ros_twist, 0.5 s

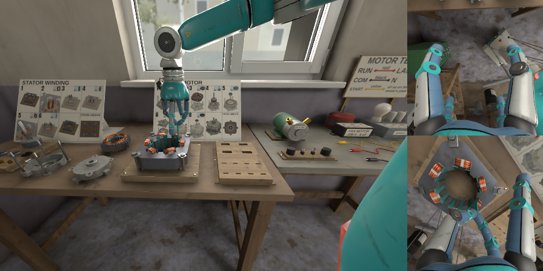R 519 -274 131, 1 0 -100, -68 -73 -1, 0, tips 0 -5 122, 84 0 118, 0 5 122, -75 0 122. L 464 168 419, 0 0 -100, 0 -100 0, 126, tips 0 73 123, 73 0 123, 0 -73 123, -73 0 123. Head -41 26. Camera 146 -61 289, 67 -59 -44, -66 -75 0

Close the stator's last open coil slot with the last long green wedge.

right_twist: {linear: {x: -0.009, y: -0.008, z: -0.022}, angular: {x: -0.01, y: 0.01, z: 0.00}}
right_gripper: {position: 0.000}
right_thumb: {thumb_x: 0.000, thumb_y: 0.000, thumb_z: 0.000}
right_index: {index_x: 0.000, index_y: 0.000, index_z: 0.000}
right_middle: {middle_x: 0.000, middle_y: 0.000, middle_z: 0.000}
right_ring: {ring_x: 0.000, ring_y: 0.000, ring_z: 0.000}
left_twist: {linear: {x: 0.000, y: 0.000, z: 0.000}, angular: {x: 0.00, y: 0.00, z: 0.00}}
left_gripper: {position: 0.126}
left_thumb: {thumb_x: 0.000, thumb_y: 0.000, thumb_z: 0.000}
left_index: {index_x: 0.000, index_y: 0.000, index_z: 0.000}
left_middle: {middle_x: 0.000, middle_y: 0.000, middle_z: 0.000}
left_ring: {ring_x: 0.000, ring_y: 0.000, ring_z: 0.000}
head: {pan: 0.00, tilt: 0.00}
